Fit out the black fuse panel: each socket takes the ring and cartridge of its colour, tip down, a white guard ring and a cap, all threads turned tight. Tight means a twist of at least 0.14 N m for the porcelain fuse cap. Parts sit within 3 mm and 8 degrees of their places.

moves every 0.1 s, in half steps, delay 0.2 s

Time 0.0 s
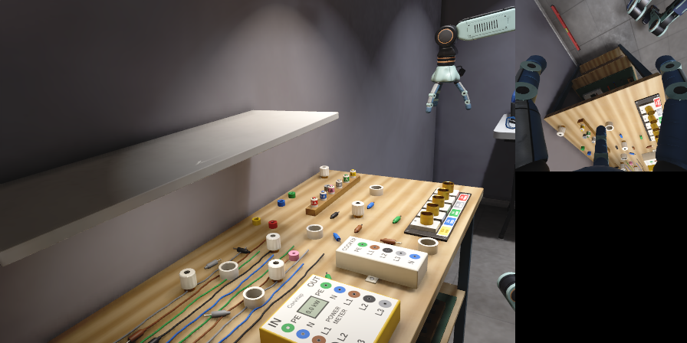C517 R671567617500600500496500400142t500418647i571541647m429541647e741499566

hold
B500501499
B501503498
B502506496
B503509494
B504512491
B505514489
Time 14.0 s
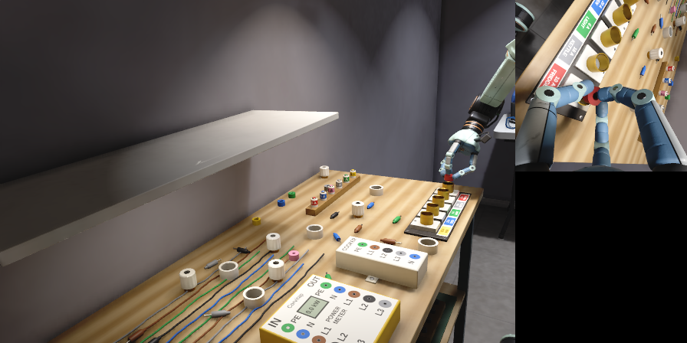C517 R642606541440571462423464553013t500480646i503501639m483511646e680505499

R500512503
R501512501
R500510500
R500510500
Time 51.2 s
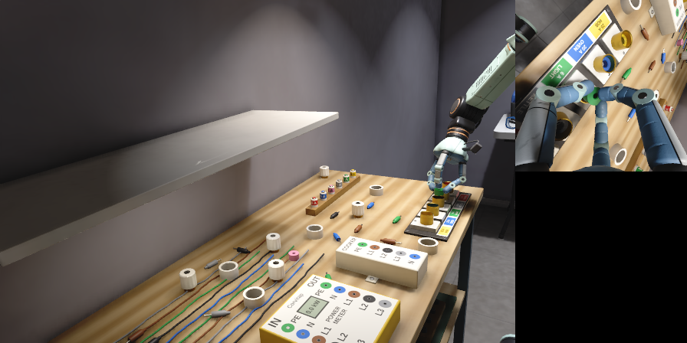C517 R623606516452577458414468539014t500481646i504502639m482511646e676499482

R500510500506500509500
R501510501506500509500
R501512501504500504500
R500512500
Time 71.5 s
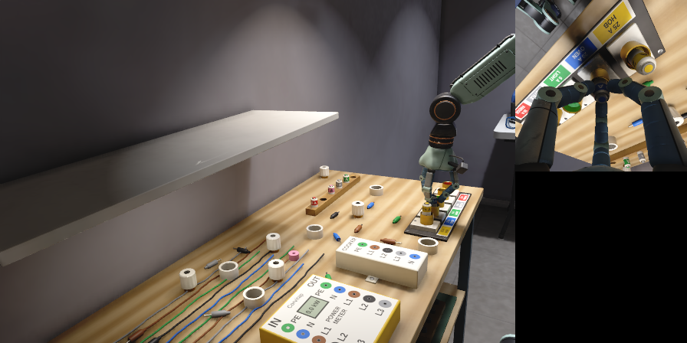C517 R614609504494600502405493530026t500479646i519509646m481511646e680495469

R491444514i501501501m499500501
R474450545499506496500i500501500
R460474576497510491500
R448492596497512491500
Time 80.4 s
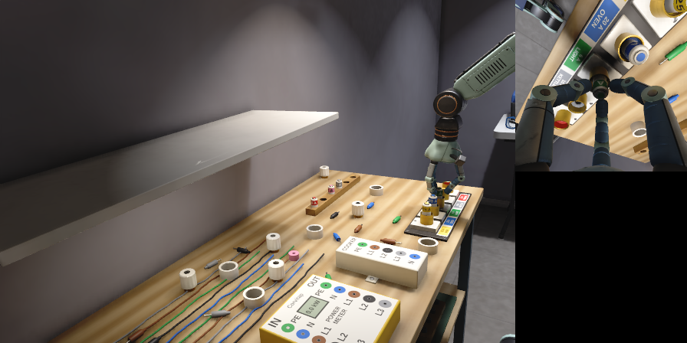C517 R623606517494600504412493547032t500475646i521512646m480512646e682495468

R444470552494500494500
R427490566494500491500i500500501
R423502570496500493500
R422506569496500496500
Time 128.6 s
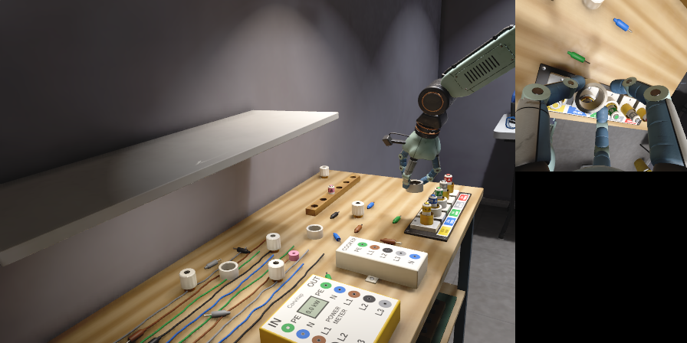C517 R605596512492594534572482567043t500468647i520512644m472517647e655494429

R587494566508536500500t500508498i497498499m509491497
R586498564508534500500i496498499m510491496
R573510554506530500500i498499499m508491497
R546524536506520500500t500506498i501501500m505492497
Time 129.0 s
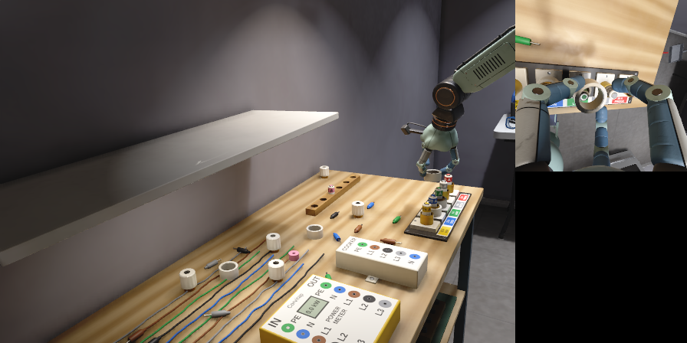C517 R622594524500592539586480548043t500468647i521512645m472517647e654495430

R525526520504510499500t500505499i503502501m503493498
Rt500504499i504503502m502494499
Rt500505499i502501501m504494499
R500500500t500506498i499500500m506493498
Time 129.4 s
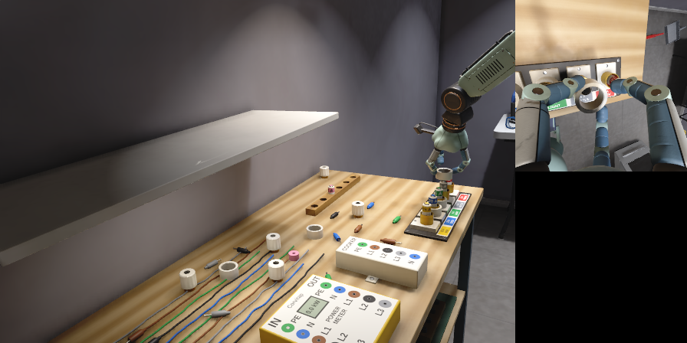C517 R634598533506591542592479532043t500468647i521512645m472517647e652496435

Ri498499499m507493497
Ri499499499
Rm506493498
R500504500t500507498i499499499m507491497
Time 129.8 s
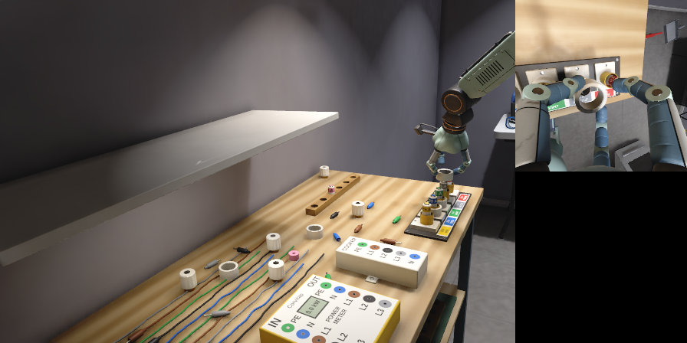C517 R634598533506590542592478532044t500468647i521512645m472517647e652496435

R499510499500502500500t500509497i496498498m509490496
R499512499t500510497m510489495
R499512499i496498499m511489496
R500510500500502500500t500510497
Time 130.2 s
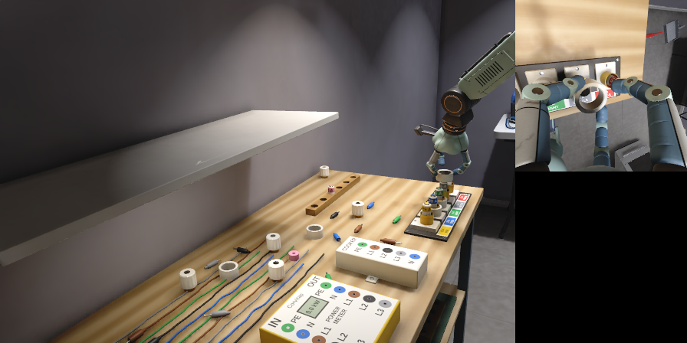C517 R634600533507590542592478532041t500468646i519511643m473517646e652496436

R500510500
R499510499t500509498i501500501m507489497
R499512499t500507498i504502501m504490497
R499512499500502500500t500505499i505503502m502492498
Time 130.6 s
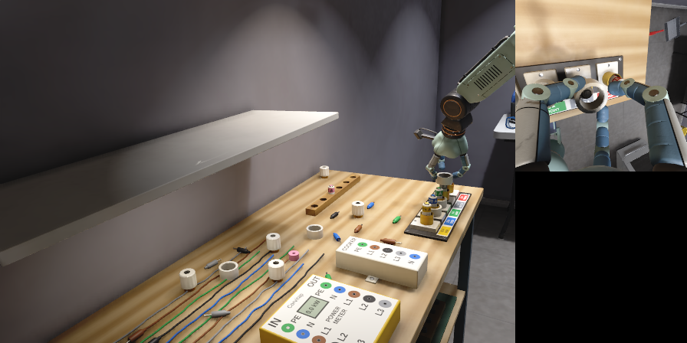C517 R634602532507590542593478531039t500468646i516509643m474518647e652496437

R500512500t500504499i506503502m502493499
R500510500
R500510500499502501500t500507498i499500500m508492497
R499512499t500508497i496498498m510491496
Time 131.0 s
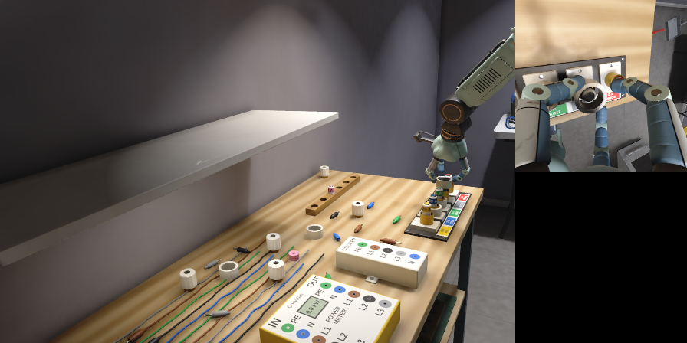C517 R633605532508590542593478530044t500468647i521512645m471517647e651497439

R499512499t500509497i495498498m511491496
R500510500t500508498i497498499m509491497
R500510500t500509498m509489496
R500512500t500508498
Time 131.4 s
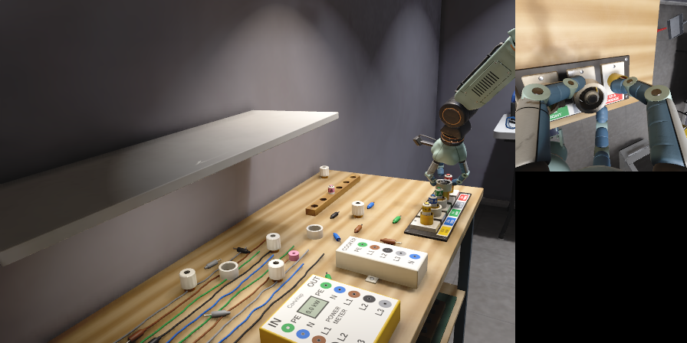C517 R633607532507591541593479529041t500468646i518511643m473518647e650497440

R500512500t500507498i501501501m506490497
R500510500t500505498i504502501m503492498
R500510500t500504499i505503502m502493499
R500512500m502494499
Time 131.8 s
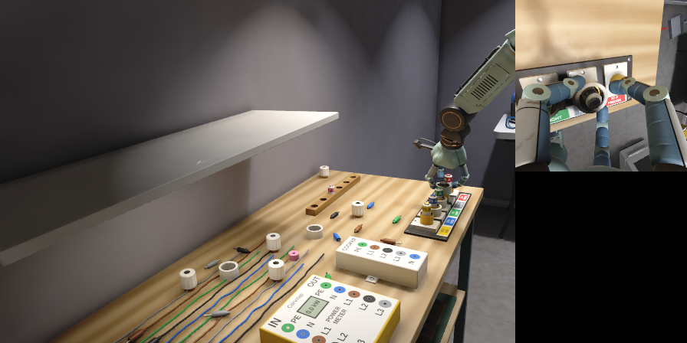C517 R633610532507591541593479529041t500468647i518510644m473518647e650498442

R500512500t500506498i501500500m506492498
R500510500t500510497i495497498m511490496
R500510500i494497497
R500512500i495497498m511489495
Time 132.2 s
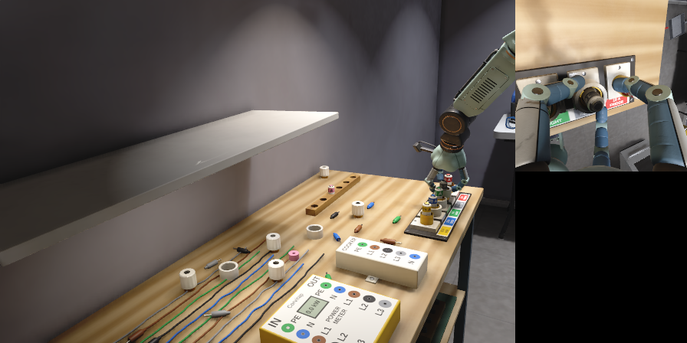C517 R633612532507591541593479529045t500468647i522513645m472517647e649498443

R500508500t500508498i499500500m508489496
Rt500507498i502501501m506490497
R500500500t500506499i504502502m504491498
Rt500505499i505503502m502493499
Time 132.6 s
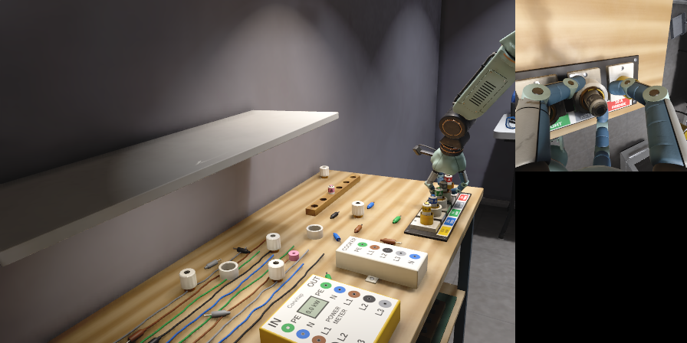C517 R633614532507591541593479529039t500468647i517510643m474518646e649498444

Rt500504499m503495499
R500500500501498499500t500502499i500500499m502498499
R500500500500496497500t500500499i497499499m501500500
R500500500500494497500t500498500i499500499m499501500
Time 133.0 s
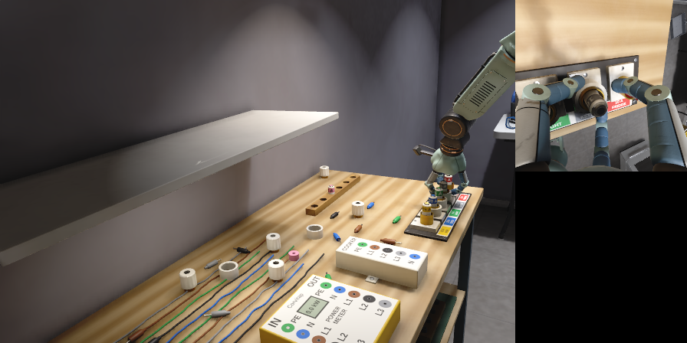C517 R633614532507591541593479529044t500467647i522512645m472517647e649498444

R500500500500492497500t500496500i502501500m497502500
R500498500t500491500i511506501m492503499
R500496500t500493500i512507502
R499474501t500497500i511506502m496501500
